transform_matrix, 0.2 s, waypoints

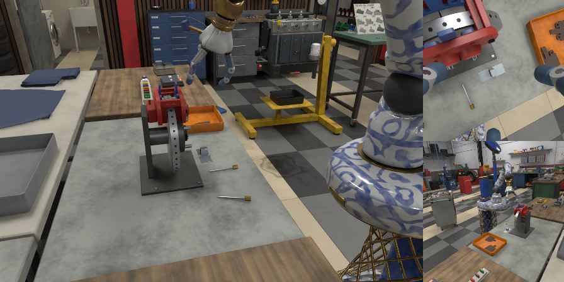R 464 -316 1081, 26 -32 -91, -78 -63 0, 99, tips 0 -61 147, 48 28 147, -48 28 147. Base. Camera 654 540 1318, -21 -86 -46, -97 24 -1
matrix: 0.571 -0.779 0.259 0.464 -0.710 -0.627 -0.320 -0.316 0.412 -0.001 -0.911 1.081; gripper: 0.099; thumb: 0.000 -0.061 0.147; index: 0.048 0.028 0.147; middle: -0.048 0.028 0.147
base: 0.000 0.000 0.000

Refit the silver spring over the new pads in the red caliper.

matrix: 0.428 -0.815 0.390 0.453 -0.822 -0.530 -0.206 -0.328 0.375 -0.233 -0.897 1.046; gripper: 0.080; thumb: 0.000 -0.053 0.147; index: 0.038 0.022 0.147; middle: -0.038 0.022 0.147
